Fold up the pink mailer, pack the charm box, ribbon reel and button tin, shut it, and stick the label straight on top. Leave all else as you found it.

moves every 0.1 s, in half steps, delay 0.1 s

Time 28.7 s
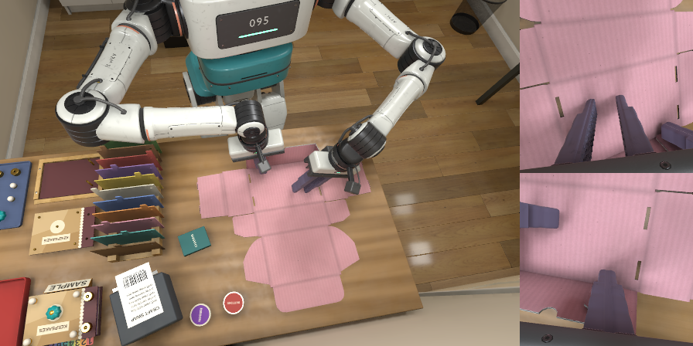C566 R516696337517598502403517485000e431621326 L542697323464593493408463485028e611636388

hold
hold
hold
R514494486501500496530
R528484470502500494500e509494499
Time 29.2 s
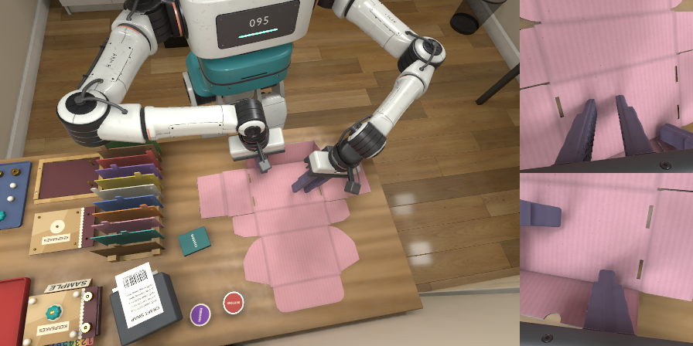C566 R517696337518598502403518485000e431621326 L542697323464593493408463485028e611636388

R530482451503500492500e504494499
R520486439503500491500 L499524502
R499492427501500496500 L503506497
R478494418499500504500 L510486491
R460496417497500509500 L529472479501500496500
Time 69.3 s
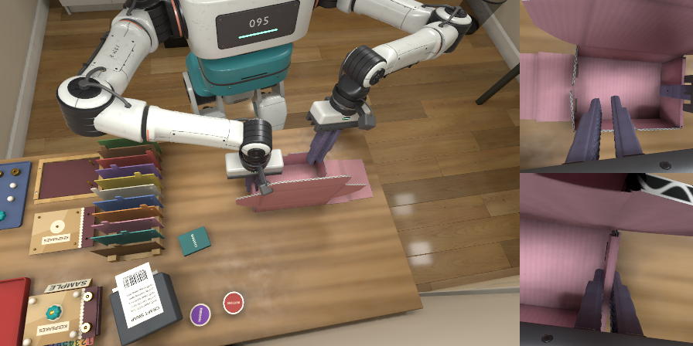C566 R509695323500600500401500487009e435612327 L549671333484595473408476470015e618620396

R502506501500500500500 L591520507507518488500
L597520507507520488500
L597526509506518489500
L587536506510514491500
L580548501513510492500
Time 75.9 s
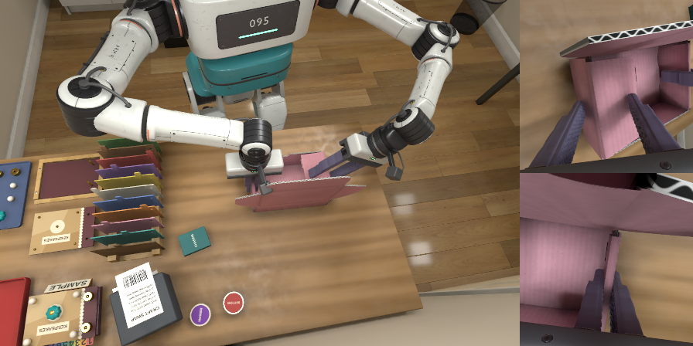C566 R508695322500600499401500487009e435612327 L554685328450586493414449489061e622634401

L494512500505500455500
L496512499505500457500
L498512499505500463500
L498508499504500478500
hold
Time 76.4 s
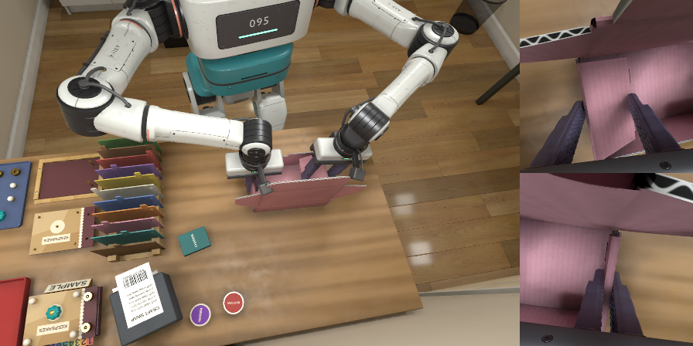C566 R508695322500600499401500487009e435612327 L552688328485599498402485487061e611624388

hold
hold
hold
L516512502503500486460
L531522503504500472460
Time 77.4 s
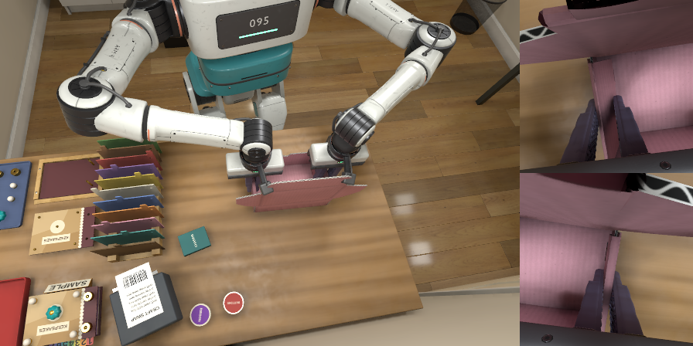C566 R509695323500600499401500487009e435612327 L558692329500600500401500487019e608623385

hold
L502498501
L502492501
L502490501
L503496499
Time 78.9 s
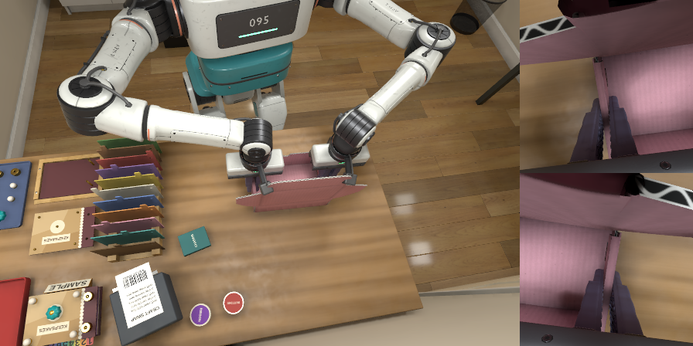C566 R509695323500600499401500487009e435612327 L559693329500600499401500487009e608624385

R501504498500500500510 L500522500502500501506e500500500
R503504499500500500506 L500516500
L500514500
R501500498
R501480498 L498514499500500500500
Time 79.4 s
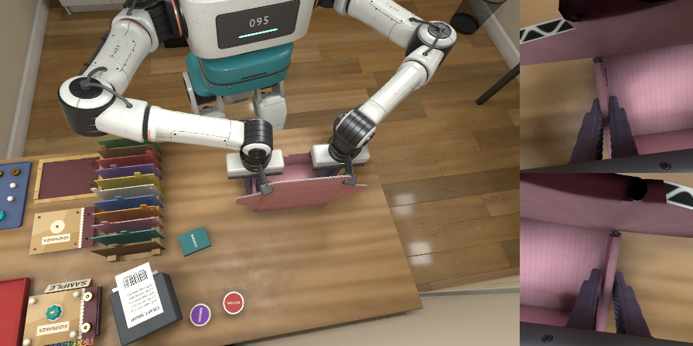C566 R509695322500600499401500487016e436612327 L559694329500600500401500487009e608623385

R501460498
R503444499 L500512500
R500434500e494464511
R500434500e496464511
R504442501501502498500
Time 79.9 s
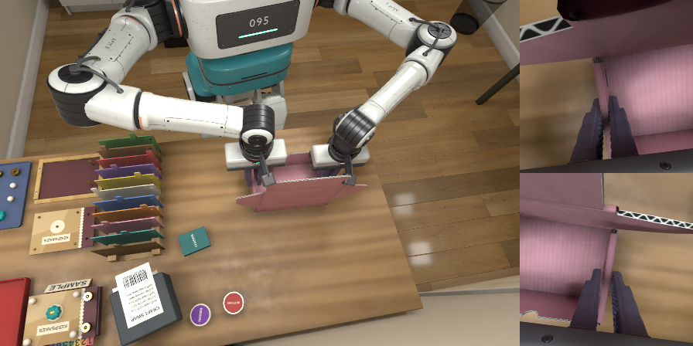C566 R509682323501600499401500487015e434607328 L559694329500600499401500487009e608623385

R523466508500508489500
R543488516497516478500
R563500525496522469500
R577500528495528462500
R581498529495530460500e496498501
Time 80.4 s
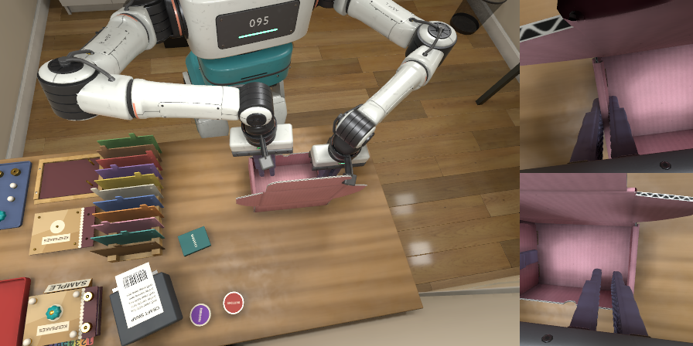C566 R520675327519598495402519500015e432604329 L559694329500600499401500487009e608623385

R581496529495530460500
R581496529494530457500
R580496531494530457500
R580496531496528458500
R580498527495526460500
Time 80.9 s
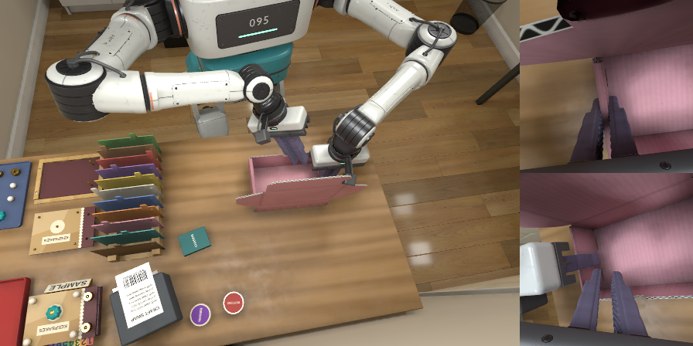C566 R542674335551584479420555524015e435604329 L559694329500600499401500487009e608623385

R574504520492518463500
R567512514491508467500
R549522507493502478500
R528528504496502488500
R513530500
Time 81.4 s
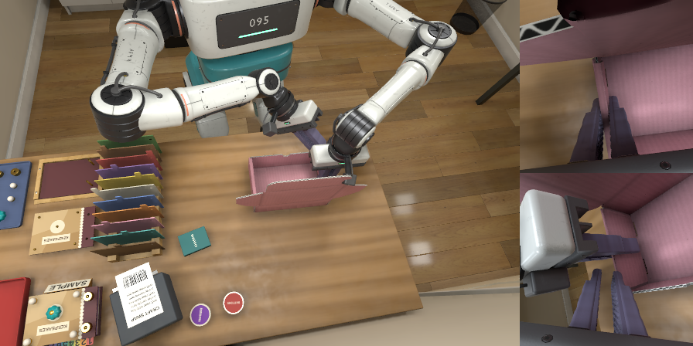C566 R559677340569566469440575528015e448615326 L559694329500600499401500487009e608623385

R503536499e507520498
R503546499502498501500
R503554497
R503552497 L496508499503500499506
hold
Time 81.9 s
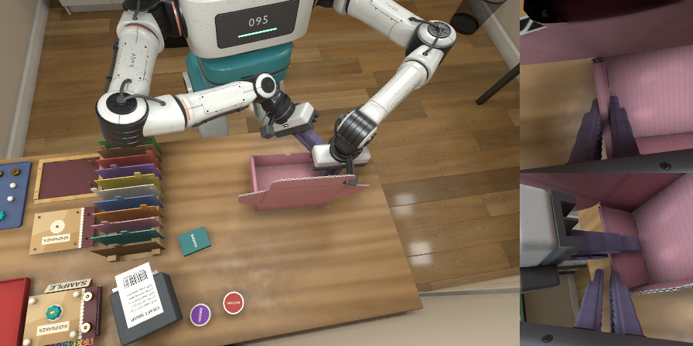C566 R559679340572561467445579526009e448619325 L559694329500600499401500487011e609623386

hold
R501546496
R501524496
R498498495504500512500
R476482489501496520500 L496506499500498500506
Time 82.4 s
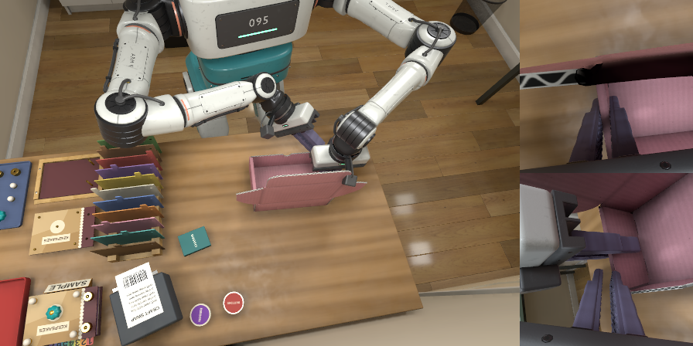C566 R559679340571562468443578526012e448619325 L559695329500600500401500487010e608624386

R447470481500492530500 L498506499500498500500
R416470474498486542500
R396480471499482551500
R387488470500482553500
R389490471500482553500e464454523 L498504499500500500506
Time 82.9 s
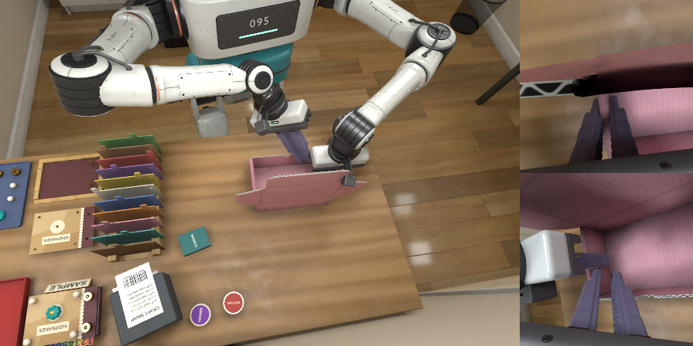C566 R539673334549583474418554518015e438601330 L559695329501600500401501487010e608623385

R407490475501484545500e477466517
R430490481500488534500
R461496490499492521500
R486500497
R498502499
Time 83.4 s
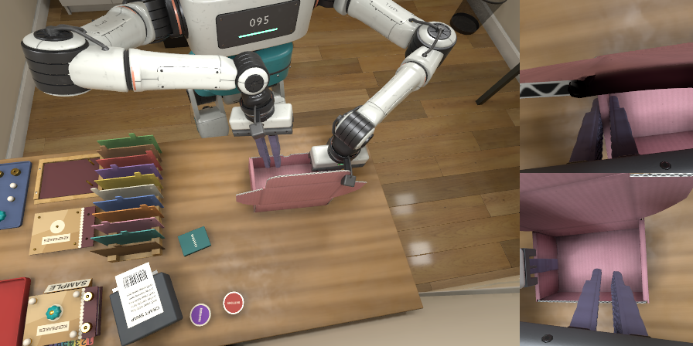C566 R521670330524594478404527507015e431594334 L559695329501600500401501487009e608623385

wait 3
R500500500
hold
hold
R500500500
hold
hold
R500502500500500500540 L498504499500500500521
R501502498500500500540 L499502497
R501502498500500500540
R498500499500504500540 L500496500
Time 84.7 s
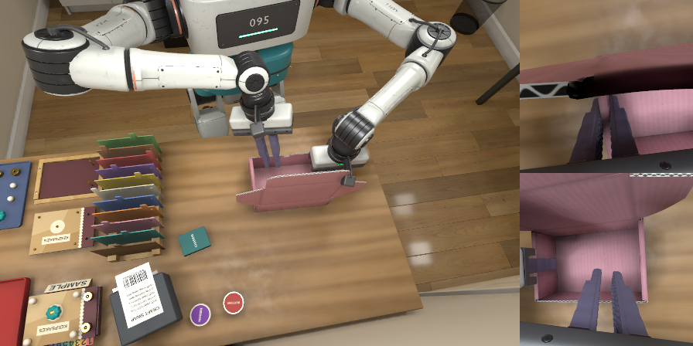C566 R521671330524594478404526508015e431594334 L559695329501600500401501487012e608623385

R488498498503520499537 L500472500
R477498492506536496500 L500444500
R466498488506552494500 L500422500
R460496488506564494500 L502412501501496503500
R457494489506568496500e489482513 L512416502504480512500
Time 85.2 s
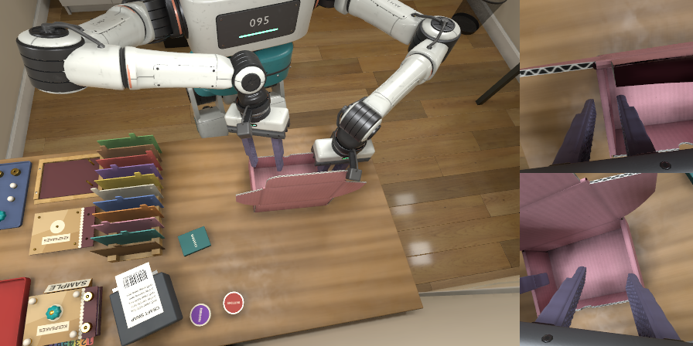C566 R516670328521595475410528532067e429593335 L559684329501600500401501487030e608618386

R457496489506568496500e489482513 L523428502506464519500
R457498489506568494500e487486512 L531440503507456522500
R457496489508568494500e486488510 L530448504508452524500
R455496488508568494500e487492508 L529452502508452524500
R457496489506566494500e486492510 L530454500508452524500
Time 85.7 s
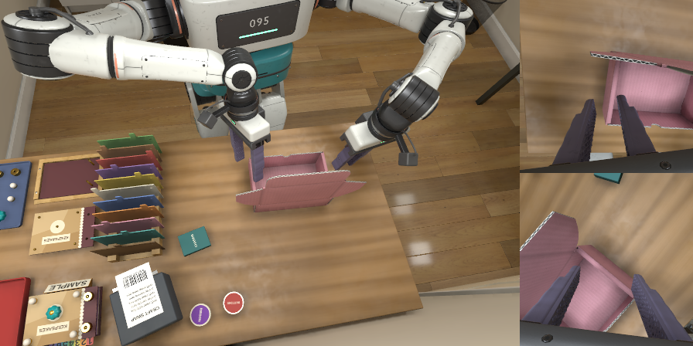C566 R504669325508596472449528582072e426589338 L565665329483599502411486456030e613613392

R457498491506566494500 L528456499508452524500
R459496490506568494500 L527458497510454525500
R459496490506568494500 L519464490513456524500
R460498486504568495500 L510472484517456525500
R463498485504568495500e490492509 L502480477518458526500
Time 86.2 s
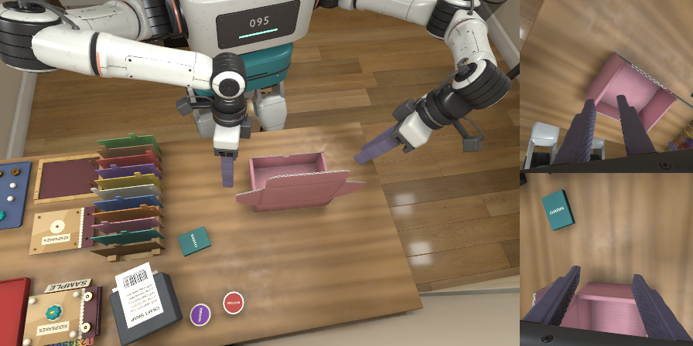C566 R493668322498597477511524597072e421588340 L572653328461592498444475421030e618613398

R468498482502568494500 L497484471520458526500
R471496479498568493500 L491488465524460528500
R472498477498566493500 L486494461524462528500
R475500474496566492500 L483498460524462528500
R478500473494568494500e501492504 L485496459525462526500
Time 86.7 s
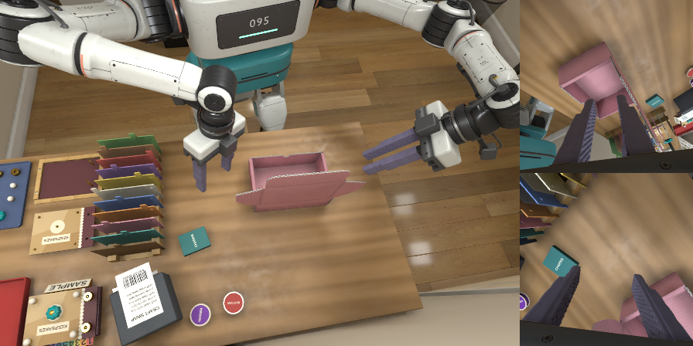C566 R484667317490598482568520571072e418587342 L571649320439579497485485402030e616616394

R479498469493568495500e507488505 L488498462522468523500
R482498466491566495500 L489498471517474519500
R485500465489566494500 L493500483509486512500
R487500466489568496500e508510488 L498498495502496505500
R488500464489568496500e512514485
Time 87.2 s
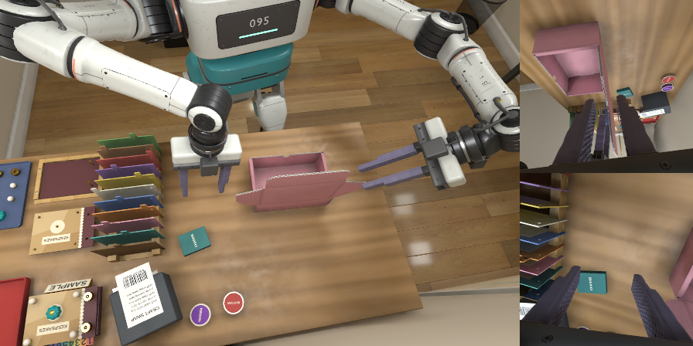C566 R479667308485597483597517514072e419586342 L568648312426567493513503401030e612620390

R490502462489566496500e518504492
R492500463489566496500e522500493
R494500464487566495500e518512485 L500500500
R496500463486566497500e521514484
R498502463486566497500
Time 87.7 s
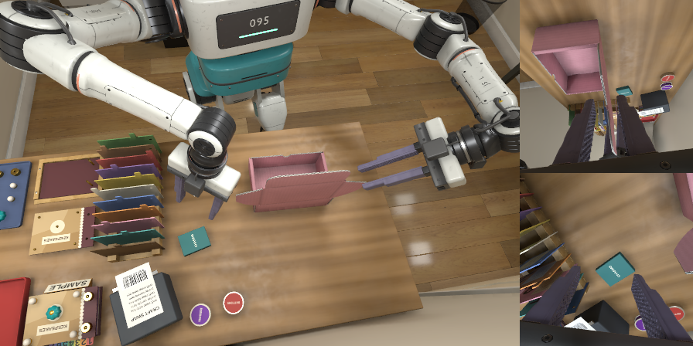C566 R476667298478596485587512451072e423588339 L568648312426567493513503401030e613620390

R503508463486566497500
R503522463486564497500e534518482
R495554466488548498500e515540476
R486584474492528499500
R483584483496514499500
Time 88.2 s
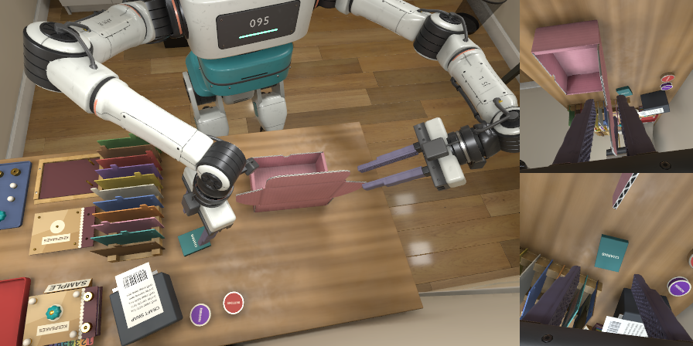C566 R476673288472595488546502411072e431594334 L568648312426567493513503401030e612620390

R484564492e486544485
R491534497e486532491
Re495512496
hold
hold
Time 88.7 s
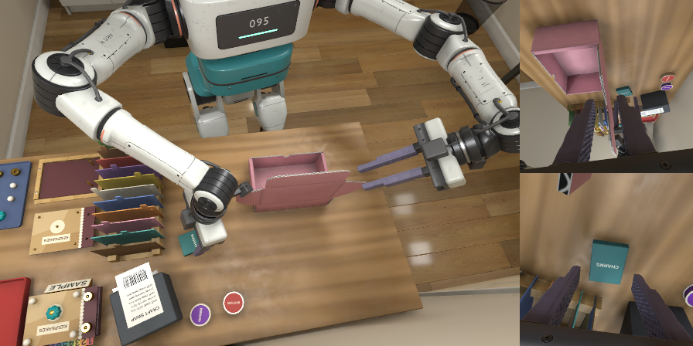C566 R472687286472595488540500408072e429603331 L567648312426567493513503401030e612620390

hold
R500500500
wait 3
R496520499
R492540497499498502500 L499500502
R491546497
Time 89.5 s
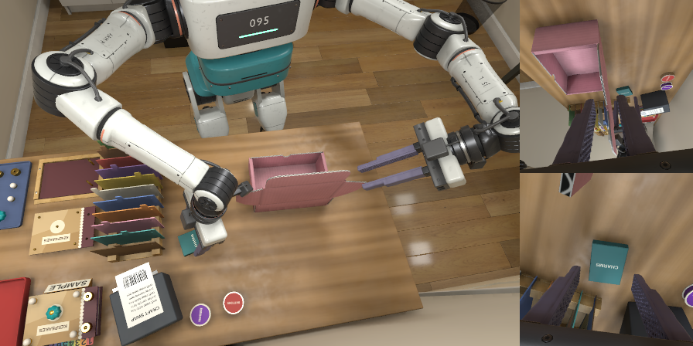C566 R472689286472595488540500408072e429603330 L568648312426567493513503401030e613620390

R493536495 L500500500
R492526497
R494520498
R498512499
R500504500
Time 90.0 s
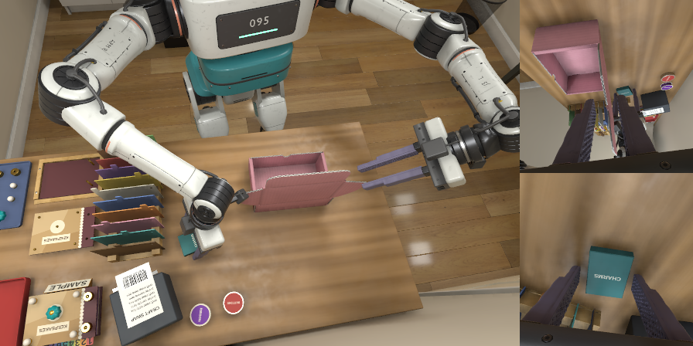C566 R470698285472595487541500409072e428608329 L567648312426567493513503401030e613620390

R500500500
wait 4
R500498500
hold
hold
hold
R500500500500500500479
hold
hold
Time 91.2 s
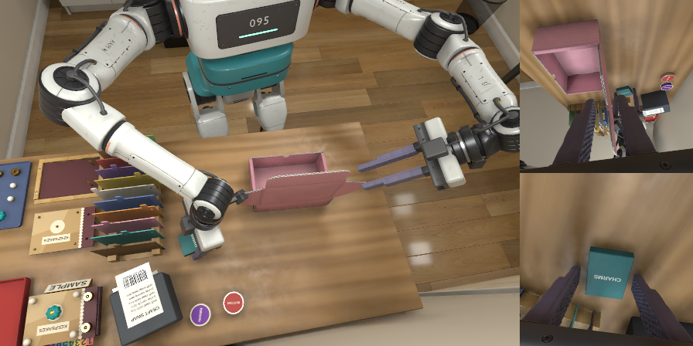C566 R470698285472595487541500409072e428608329 L567648312426567493513503401030e613620390

hold
hold
hold
R502492501
R506476502
R512452507
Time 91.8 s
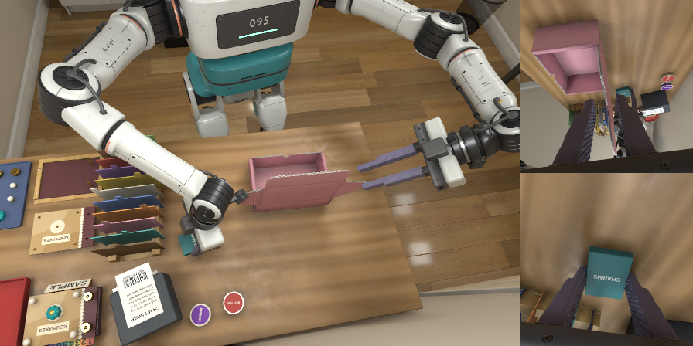C566 R470697285472595487541500409054e428608329 L567648312426567493513503401030e613620390

R519426511
R518418528500492500500
R514422550500480500500
R513438571502472501500
R519456583502466501500e477464524
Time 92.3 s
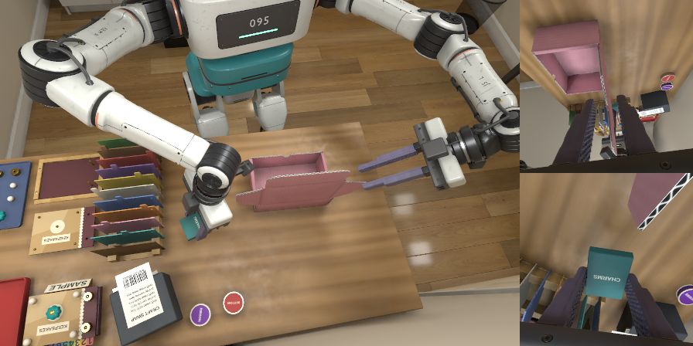C566 R475678293473595484550499413054e426599333 L567648312426567493513503401030e613620390

R527472590502462501500
R535482593500460500500
R548488585502460501500
R568490571502458501500
R588496551502456501500
